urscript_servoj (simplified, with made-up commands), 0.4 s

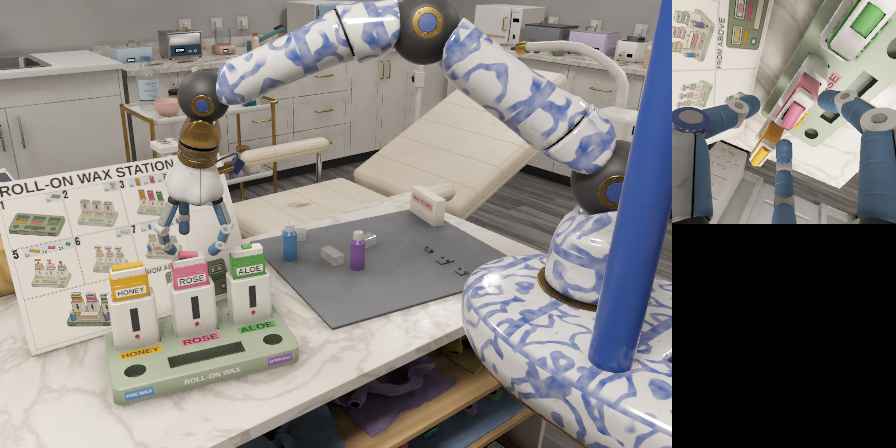R joints -36 49 20 67 -27 56 -105, 518 446 199, 24 8 -97, -95 23 -22, 58, tips 0 -33 146, 36 23 148, -30 17 147. Torso joints 585. Base. Camera -358 797 622, 74 -55 -39, -59 -80 1
servoj([-0.6343, 0.8589, 0.3473, 1.1664, -0.4790, 0.9695, -1.8368])
rq_move(152)
set_thumb([0.000, -0.033, 0.146])
set_index([0.036, 0.023, 0.148])
set_middle([-0.030, 0.017, 0.147])
set_torso([0.585])
set_base([0.000, 0.000, 0.0000])

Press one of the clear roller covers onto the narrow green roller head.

servoj([-0.6296, 0.8179, 0.3671, 1.1056, -0.4599, 1.0660, -1.8688])
rq_move(161)
set_thumb([0.000, -0.034, 0.146])
set_index([0.030, 0.017, 0.147])
set_middle([-0.029, 0.017, 0.146])
set_base([0.000, 0.000, -0.0001])
